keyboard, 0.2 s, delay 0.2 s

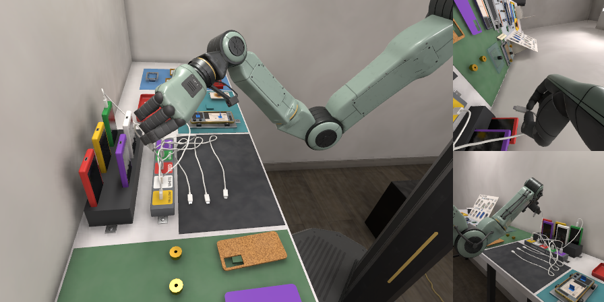R -140 317 436, -74 65 -15, 0 -23 -97, 0, tips 21 43 129, 24 66 132, 8 54 76, -14 52 67. Base. Camera 532, 5 61 79, 100 -9 0

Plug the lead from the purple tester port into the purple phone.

> a31 f4 w17 i3 q3 j5
